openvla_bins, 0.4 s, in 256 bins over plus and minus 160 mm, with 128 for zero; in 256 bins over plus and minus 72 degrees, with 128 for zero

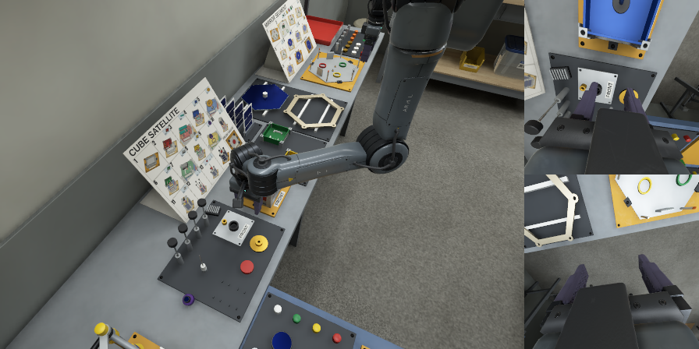R 443 -514 1287, -1 65 76, 43 -69 59, 94. L -40 95 928, -1 65 76, 90 33 -27, 50. Base. Camera 862, 0 -65 -76

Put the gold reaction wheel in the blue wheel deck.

128 128 128 128 128 128 255 147 188 117 128 128 128 114 128 128 128
